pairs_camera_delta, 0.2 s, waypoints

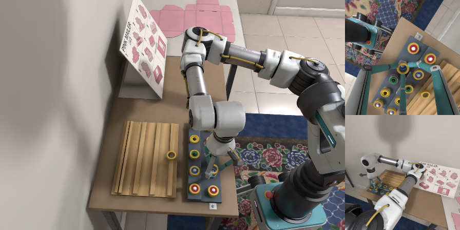R 141 183 939, -2 62 79, -100 -4 1, 30, tips 0 -21 198, 20 11 200, -17 12 199. Camera 907, 2 -62 -79

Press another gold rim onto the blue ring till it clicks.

position x=+2 y=+6 z=+8 grip=-15 thumb thumb_x=+0 thumb_y=+27 thumb_z=-10 index index_x=-37 index_y=-24 index_z=-19 middle middle_x=+35 middle_y=-22 middle_z=-17
